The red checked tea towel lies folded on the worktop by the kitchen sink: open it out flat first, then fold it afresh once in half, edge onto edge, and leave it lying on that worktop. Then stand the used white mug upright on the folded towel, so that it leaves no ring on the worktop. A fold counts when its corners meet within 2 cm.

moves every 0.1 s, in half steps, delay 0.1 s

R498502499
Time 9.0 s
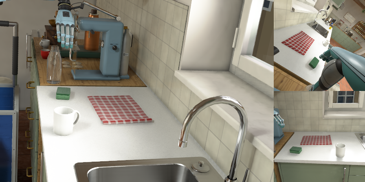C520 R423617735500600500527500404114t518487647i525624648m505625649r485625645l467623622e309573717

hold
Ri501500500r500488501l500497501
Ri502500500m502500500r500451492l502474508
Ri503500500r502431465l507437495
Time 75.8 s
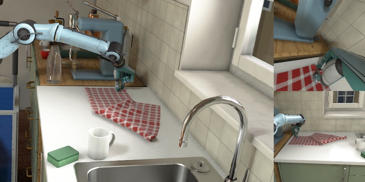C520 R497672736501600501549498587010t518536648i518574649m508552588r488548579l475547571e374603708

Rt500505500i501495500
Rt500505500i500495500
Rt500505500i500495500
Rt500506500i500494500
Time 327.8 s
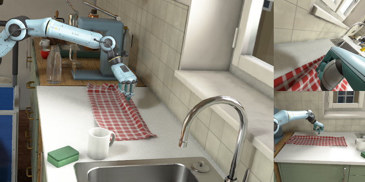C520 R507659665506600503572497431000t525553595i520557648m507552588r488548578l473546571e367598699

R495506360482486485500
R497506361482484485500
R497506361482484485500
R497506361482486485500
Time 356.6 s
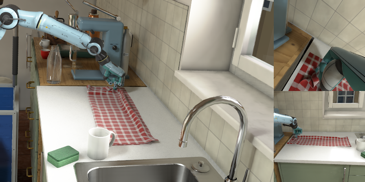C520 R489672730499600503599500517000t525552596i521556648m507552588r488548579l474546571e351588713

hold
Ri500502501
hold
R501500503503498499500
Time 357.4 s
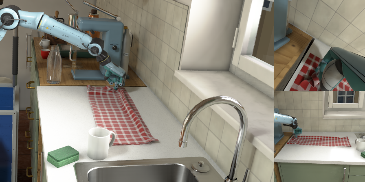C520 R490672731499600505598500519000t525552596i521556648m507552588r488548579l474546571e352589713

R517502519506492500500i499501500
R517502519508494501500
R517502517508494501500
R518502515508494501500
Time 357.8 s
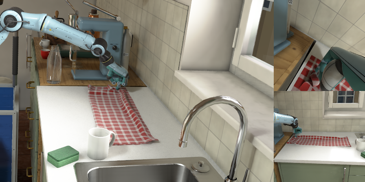C520 R494672735498600509597500523000t525552596i521556648m507552588r488548579l474546571e357591713

R518500515508492501500i500500501
R520502516508492503500i499502501
R520502516508492503500
R520502516508492503500
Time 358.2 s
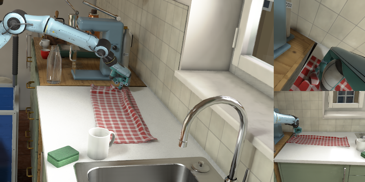C520 R497672738496599513596500527000t525552596i520557648m507552588r488548579l474546571e361594713

R519502513506492500500
R516502510506494500500
hold
R503502503
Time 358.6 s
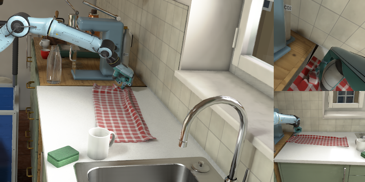C520 R500672740495599516595500530000t525552596i520557648m507552588r488548579l474546571e365597713

hold
hold
hold
R498492499
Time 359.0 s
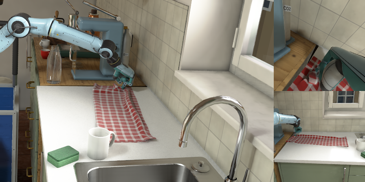C520 R500672740495599516595500530000t525552596i520557648m507552588r488548579l474546571e365597713

R501480498
R510470495
R520466490
R540464485i500499500
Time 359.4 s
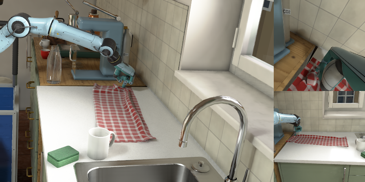C520 R502668740495599516595500531000t525552596i520558649m507552588r488548579l474546571e366597712

R550462480
R554464479
R549468482
R532480488
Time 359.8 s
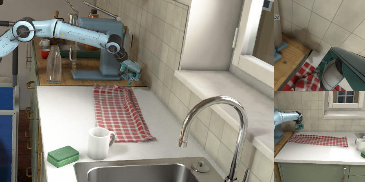C520 R509663737495599516595500531000t525552596i520557648m507552588r488548579l474546571e371601712

hold
hold
hold
hold
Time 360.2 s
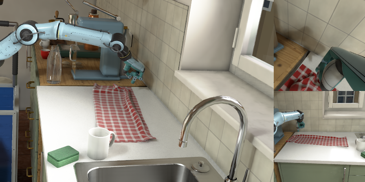C520 R512661736495598516595500531000t525552596i520557648m507552588r488548579l474546571e376604711

hold
R498500499
R498498499
hold
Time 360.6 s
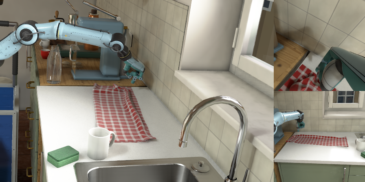C520 R513661736495599516595500530000t525552596i520557648m507552588r488548579l474546571e376605711

hold
R497500501
hold
hold
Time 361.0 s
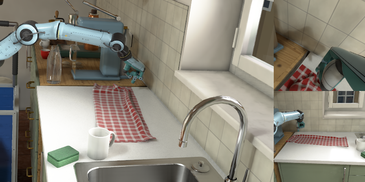C520 R513661736495598516595500530000t525552596i520557648m507552588r488548579l474546571e376605711

R482510515498496499500
R466520530496492499500
R452528544494490498500
R451532546494490498500
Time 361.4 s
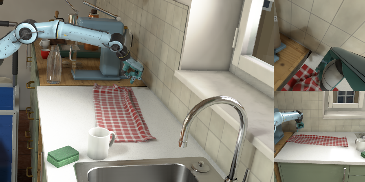C520 R510663739495599515594500533000t525552596i520557648m507552588r488548579l474546571e374603712

R460532534496492499500
R472530520
R481530506
R485526499
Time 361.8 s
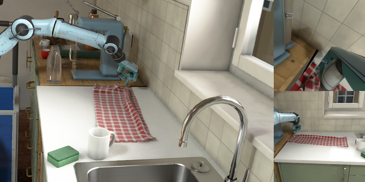C520 R504668744495599513593500537000t525552596i520557648m507552588r488548579l474546571e369599714

R489524494
R490522492
R494516494
hold
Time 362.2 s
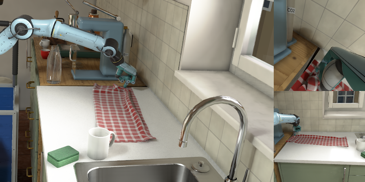C520 R503672743495599513593500537000t525552596i520557648m507552588r488548579l474546571e368599714

hold
hold
R497498497
R495498496
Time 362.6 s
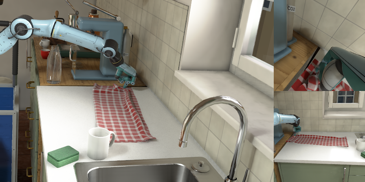C520 R503672743495599513593500537000t525552596i520557648m507552588r488548579l474546571e368599714

R496500494
hold
R498504499
R499502504500498500500
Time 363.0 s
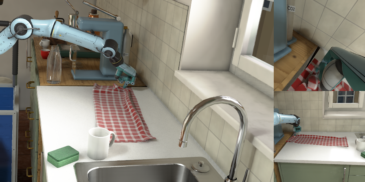C520 R502672742495599513593500537000t525552596i520557648m507552588r488548579l474546571e368599714

R504502508502496501500
R506500513502494501500
R509500516504492501500
R511502517504492501500
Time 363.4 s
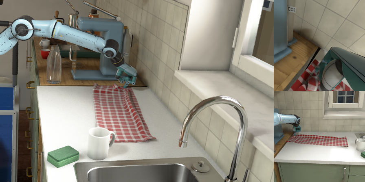C520 R504672744494599514592500539000t525552596i520557648m507552588r488548579l474546571e370600714

R511502517504492501500
R509500516504494501500
R506502513
R502502507502496501500
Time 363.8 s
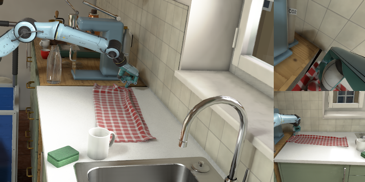C520 R505672747493599515591500542000t525552596i520557648m507552588r488548579l474546571e372602714

R499500502
hold
hold
hold
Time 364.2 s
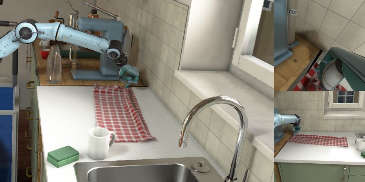C520 R506672747492598515590500544000t525552596i520557648m507552588r488548579l474546571e373603714

R493498491
R488494485
R486492480
R486494480
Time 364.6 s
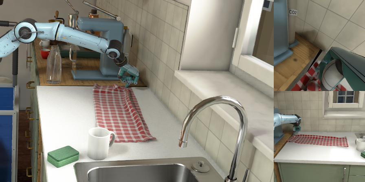C520 R505671746492598516590500544000t525552596i520557648m507552588r488548579l474546571e372602714

R486498480
R487502483
R490504486
R491506490
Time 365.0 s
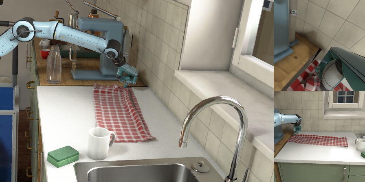C520 R503671743492598516590500544000t525552596i520557648m507552588r488548579l474546571e371601712

R494508494
R495508496
hold
R496502499
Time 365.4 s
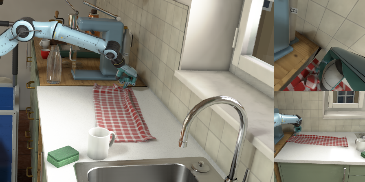C520 R503672742492598516590500544000t525552596i520557648m507552588r488548579l474546571e370601712

hold
hold
R501502504
R503502510
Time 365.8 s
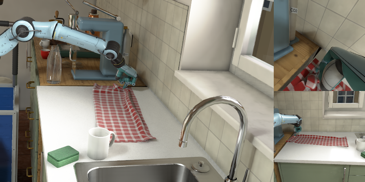C520 R503672742492598516590500544000t525552596i520557648m507552588r488548579l474546571e370601712

R506502513
R507500515
R507502515
R507502515
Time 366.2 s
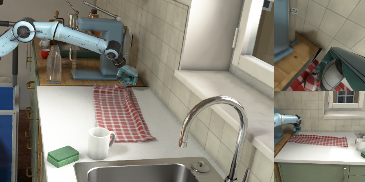C520 R504672744492598515590500544000t525552596i521556648m507552588r488548579l474546571e371602713

R507502515i500501500
R508502513
R505500510i500502501
Ri500500501
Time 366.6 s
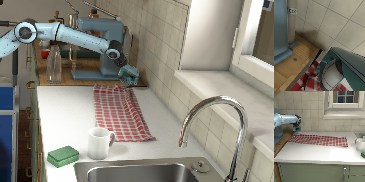C520 R505673746492598515590500544000t525552596i521556648m507552588r488548579l474546571e373603714

Ri500501500
R497502501i499502500
hold
Ri500501500
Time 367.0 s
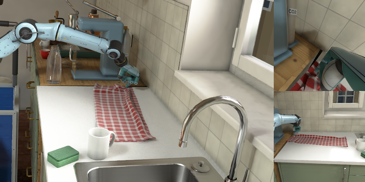C520 R506672747492598515590500544000t525552596i521557648m507552588r488548579l474546571e373603714

R500502500i500499500
R506502502i500497499
R509502505502502501500i501496499
R512500507504500501500i501496498
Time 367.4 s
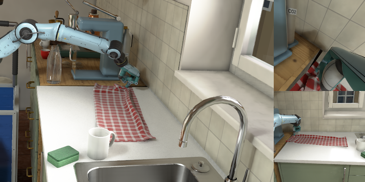C520 R506673747492598515590500544000t525552596i521555647m507552588r488548579l474546571e374604714

R512500507i501496498
R512500507504500501500i500500501
R512500507i499505503
R512500507i499505503
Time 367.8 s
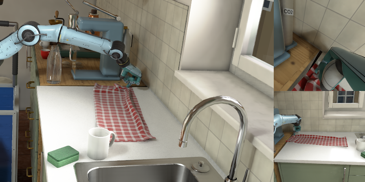C520 R509673749491598517590500544000t525552596i522552646m507552588r488548579l474546571e376606715

R511500504502500501500i499503501
Ri499503501
hold
hold
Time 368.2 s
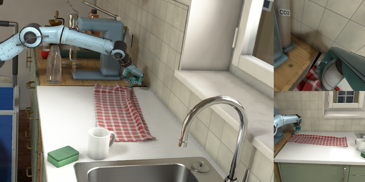C520 R511672749491598518590500543000t525552596i520557648m507552588r488548579l474546571e379608715

hold
R499502504502500501500
R501502509504498501500
R504502512506498502500
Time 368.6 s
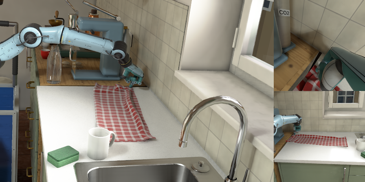C520 R511672750490598519590500544000t525552596i520557648m507552588r488548579l474546571e379609715

R504502512506498502500
R504502512506498502500
R504502512506498502500i500502501
hold
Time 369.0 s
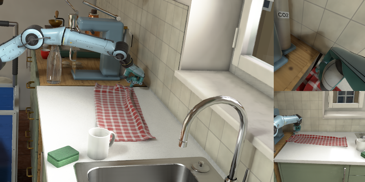C520 R512672752489597521590500545000t525552596i521557648m507552588r488548579l474546571e381610715

hold
hold
Ri499503501
hold
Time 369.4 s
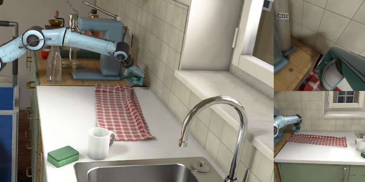C520 R512673753488597523589500545000t525552596i521556648m507552588r488548579l474546571e382611715

hold
R501502503
R505502504
R508502507
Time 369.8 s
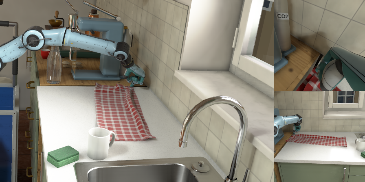C520 R513672753488597523589500545000t525552596i520557648m507552588r488548579l474546571e382612715

R509502505
R505502504
R502500501
R499492502
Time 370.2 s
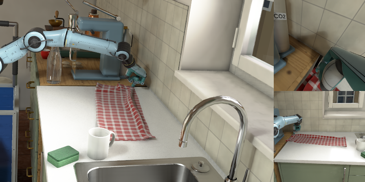C520 R514672754488597523589500545000t525552596i520557648m507552588r488548579l474546571e384613716

R498486499
R498480495
R497476486498504499500i500499500
R500474470493508495500
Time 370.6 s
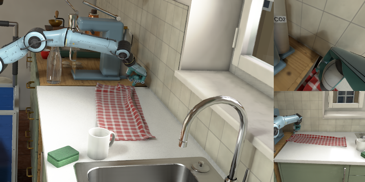C520 R515670753488597522589500545000t525552596i520558649m507552588r488548579l474546571e384613715

R501470456488512493500i500499500
R502470448484512492500
R501474449484512492500i500499500
R500482464487508495500
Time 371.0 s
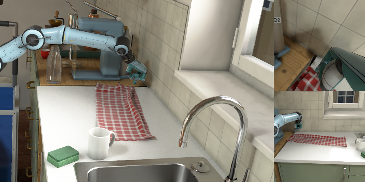C520 R516665746493598516592500539000t525552596i521556648m507552588r488548579l474546571e381610714

hold
R498496493
hold
hold
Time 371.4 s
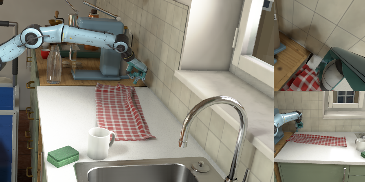C520 R516664743494599513593500537000t525552596i520557648m507552588r488548579l474546571e380609714

hold
R493498472494506498500
R491498443489512496500
R486494414485518495500
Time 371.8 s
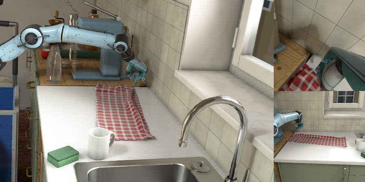C520 R516664741495599511593501536000t525552596i520557648m507552588r488548579l474546571e380609714

R486496403481518493500
R486502410483516494500
R488510428485512495500
R489522454491508497500
